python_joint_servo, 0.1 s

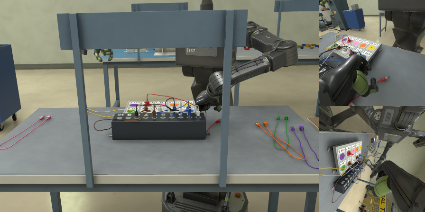R joints 90 92 -86 93 -24 83 27, 397 -368 271, 65 57 -51, -65 76 1, 13, tips 15 27 124, 15 66 125, 6 43 74, -10 40 66, -22 39 59. L joints 81 40 -101 89 130 -79 -59, 354 139 71, -47 15 -87, 30 95 0, 14, tips 17 -26 107, 17 -67 108, 6 -44 74, -10 -40 66, -21 -39 60. Torso joints 455. Base. Camera 1660 532 530, -85 -42 -31, -44 90 -2
right.servo_j([1.564, 1.605, -1.502, 1.623, -0.418, 1.452, 0.470])
right.gripper.move(0.013)
right.move_thumb(0.015, 0.027, 0.124)
right.move_index(0.015, 0.066, 0.125)
right.move_middle(0.006, 0.043, 0.074)
right.move_ring(-0.010, 0.040, 0.066)
right.move_little(-0.022, 0.039, 0.059)
left.servo_j([1.415, 0.703, -1.757, 1.546, 2.276, -1.377, -1.034])
left.gripper.move(0.014)
left.move_thumb(0.017, -0.026, 0.107)
left.move_index(0.017, -0.067, 0.108)
left.move_middle(0.006, -0.044, 0.074)
left.move_ring(-0.010, -0.040, 0.066)
left.move_little(-0.021, -0.039, 0.060)
torso.move(0.455)
base.move(0.000, 0.000, 0.000)

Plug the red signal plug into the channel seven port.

right.servo_j([1.564, 1.605, -1.501, 1.624, -0.418, 1.451, 0.470])
right.move_middle(0.006, 0.044, 0.074)
right.move_ring(-0.010, 0.040, 0.067)
left.servo_j([1.399, 0.714, -1.761, 1.560, 2.263, -1.363, -1.038])
left.move_index(0.017, -0.068, 0.108)
